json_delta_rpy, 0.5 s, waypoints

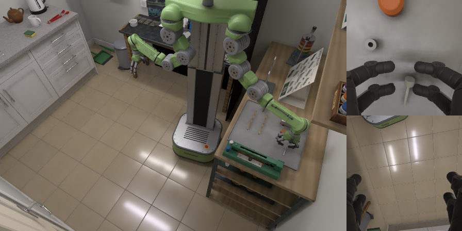R 22 -513 144, 0 0 -100, 95 -31 0, 126, tips 18 -74 147, 18 74 147, -18 74 147, -18 -74 147. L 312 653 31, -11 1 -99, 7 100 0, 25, tips 19 21 131, 18 -21 131, -18 -21 131, -18 21 131. Base. Camera 1269 261 1341, -57 -23 -79, -33 94 -4

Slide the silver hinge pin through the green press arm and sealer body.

{"right": {"position": {"x": 0.1, "y": -0.1, "z": -0.1}, "rotation": {"roll": 0.1, "pitch": 0.0, "yaw": 0.0}, "ring": {"ring_x": 0.0, "ring_y": 0.1, "ring_z": 0.0}}, "left": {"position": {"x": 2.8, "y": 11.2, "z": 0.8}, "rotation": {"roll": -0.2, "pitch": 0.1, "yaw": -7.1}, "thumb": {"thumb_x": 0.0, "thumb_y": 0.2, "thumb_z": 0.0}, "index": {"index_x": 0.0, "index_y": -0.1, "index_z": -0.1}, "middle": {"middle_x": 0.0, "middle_y": 0.5, "middle_z": -0.1}, "ring": {"ring_x": 0.0, "ring_y": -0.5, "ring_z": -0.1}}}
